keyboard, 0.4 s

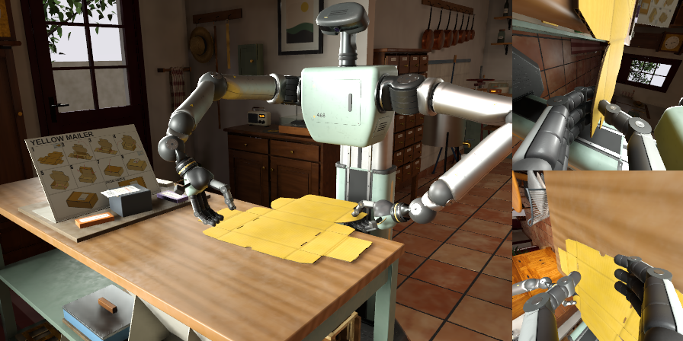R -105 406 1114, 61 75 -26, -68 67 31, 50, tips 0 -35 145, 23 33 147, 0 33 147, -23 33 147. L 320 504 1304, -64 33 70, -26 -94 21, 0, tips 0 8 144, 23 -6 146, 0 -7 146, -23 -8 147. Base. Camera 510, -1 25 97, 100 3 0

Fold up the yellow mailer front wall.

R> x1 L> w3 thumb 0 -2 -1 index 0 1 -1 middle 0 1 0
